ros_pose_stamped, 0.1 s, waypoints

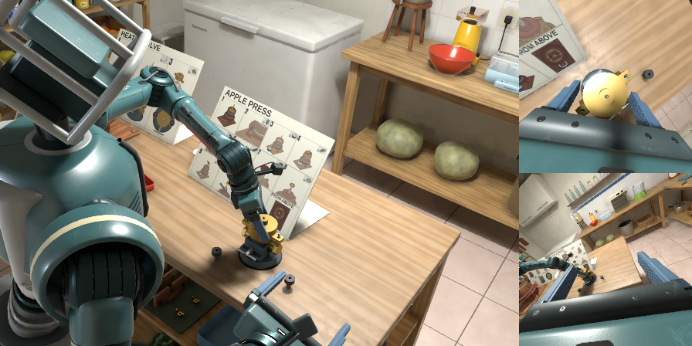R 328 -343 357, 81 56 -18, 50 -82 -28, 110. L 480 126 106, 38 -15 -91, -36 -93 0, 88. Base. Camera 3 -795 949, 37 75 -55, 92 -39 8
right_pose: {position: {x: 0.3277, y: -0.3432, z: 0.3570}, orientation: {x: -0.758, y: -0.121, z: -0.578, w: 0.276}}
right_gripper: {position: 0.1100}
left_pose: {position: {x: 0.4803, y: 0.1259, z: 0.1057}, orientation: {x: 0.961, y: -0.179, z: 0.205, w: 0.040}}
left_gripper: {position: 0.0876}
base: {forward: 0.0000, left: 0.0000, turn_left: 0.000}

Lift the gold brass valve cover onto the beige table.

right_pose: {position: {x: 0.3277, y: -0.3433, z: 0.3576}, orientation: {x: -0.758, y: -0.121, z: -0.578, w: 0.276}}
left_pose: {position: {x: 0.4803, y: 0.1264, z: 0.1052}, orientation: {x: 0.962, y: -0.173, z: 0.206, w: 0.044}}
left_gripper: {position: 0.0476}
base: {forward: -0.0001, left: -0.0001, turn_left: 0.000}
